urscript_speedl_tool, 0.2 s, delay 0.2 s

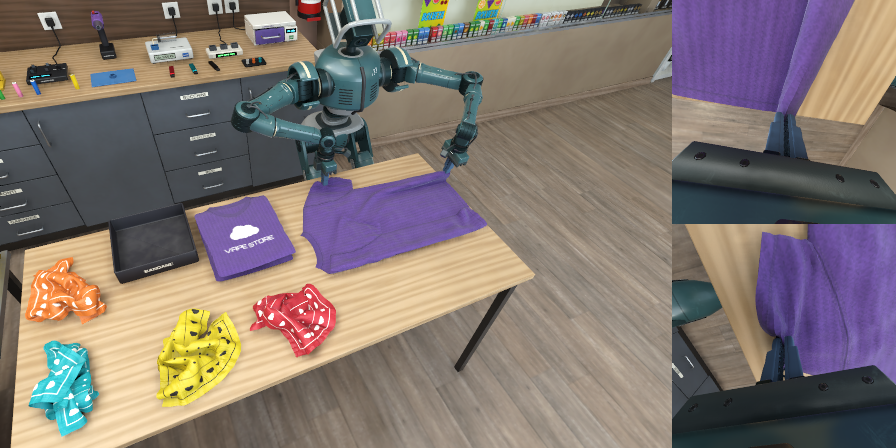R 15 1063 1270, 0 100 0, 43 0 -90, 4. L 519 1022 1334, -7 99 15, -42 -16 89, 3. Base. Camera 1102, 4 72 70, 100 -6 0

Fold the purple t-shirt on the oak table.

speedl(in_tool([-0.025, 0.092, -0.105, 0.00, 0.00, 0.00]), a=5) # right
rq_move(243) # right
speedl(in_tool([0.000, 0.000, 0.002, 0.00, 0.00, 0.00]), a=5) # left
rq_move(241) # left
set_base([0.000, 0.000, 0.00])
